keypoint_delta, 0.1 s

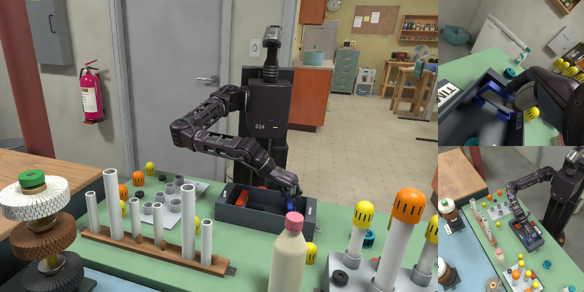R 233 471 768, 27 96 -1, 92 -26 -31, 8, tips 13 27 104, 21 47 106, 6 48 105, -8 35 48, -18 34 43. Base. Camera 1451, 1 37 93, 100 -3 0

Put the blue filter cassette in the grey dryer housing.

R498500502513497493497500497t501514495i498493497m500493497r500500500l500500500
